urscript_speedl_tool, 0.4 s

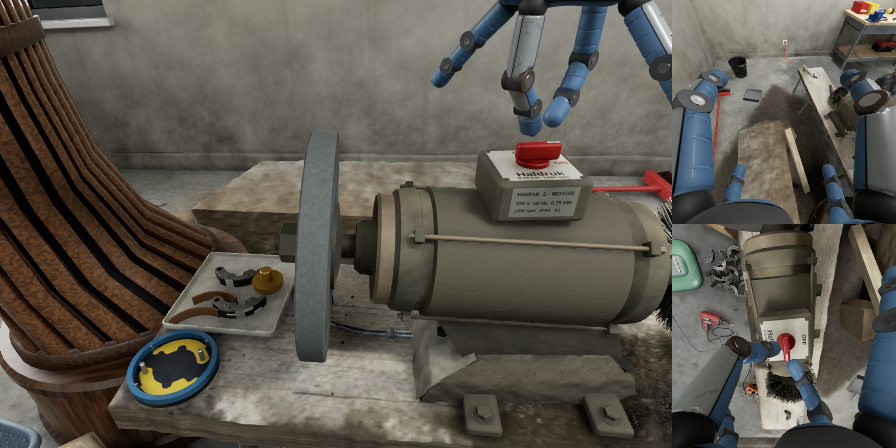R 216 148 445, 0 100 0, 80 0 60, 21, tips 0 -20 179, 146 0 157, 0 21 179, -144 0 160. L 16 -214 1188, 80 50 -33, 10 -66 -74, 195, tips 0 110 179, 110 0 179, 0 -110 179, -110 0 179. Base. Camera 511, -3 52 85, 100 5 0

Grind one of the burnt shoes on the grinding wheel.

speedl(in_tool([0.103, -0.123, -0.037, -0.07, -0.06, 0.02]), a=5) # right
rq_move(194) # right
set_thumb([0.000, -0.041, 0.001]) # right
set_index([0.000, 0.000, 0.000]) # right
set_middle([0.002, 0.038, 0.000]) # right
set_ring([0.000, 0.000, 0.000]) # right
speedl(in_tool([0.000, 0.000, -0.001, 0.00, 0.00, 0.00]), a=5) # left
rq_move(0) # left
set_thumb([0.000, 0.000, 0.000]) # left
set_index([0.000, 0.000, 0.000]) # left
set_middle([0.000, 0.000, 0.000]) # left
set_ring([0.000, 0.000, 0.000]) # left
set_base([0.000, 0.000, -0.003])
